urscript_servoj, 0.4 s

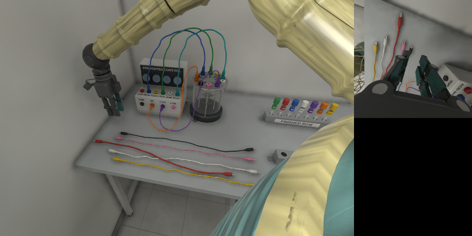R joints 116 -10 45 73 -43 -60 -6, 772 233 142, -3 -4 -100, 91 -43 -1, 26. Torso joints 661. Base. Camera 134 133 602, 73 -20 -66, -27 -96 -1
servoj([2.0234, -0.1802, 0.7897, 1.2763, -0.7583, -1.0556, -0.1130])
rq_move(195)
set_torso([0.661])
set_base([0.000, 0.000, 0.0000])

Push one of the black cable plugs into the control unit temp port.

servoj([1.9962, -0.2185, 0.7742, 1.2375, -0.7568, -1.0552, -0.1009])
set_base([0.000, 0.000, 0.0005])
